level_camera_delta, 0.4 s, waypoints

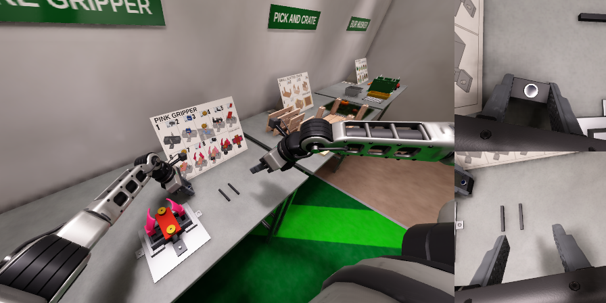R 109 348 374, -41 81 42, 70 0 71, 54. L -156 504 402, 45 87 22, 45 0 -89, 41. Base. Camera 524, 0 61 79, 100 0 0

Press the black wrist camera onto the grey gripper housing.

L500473500500500500490 B500500500
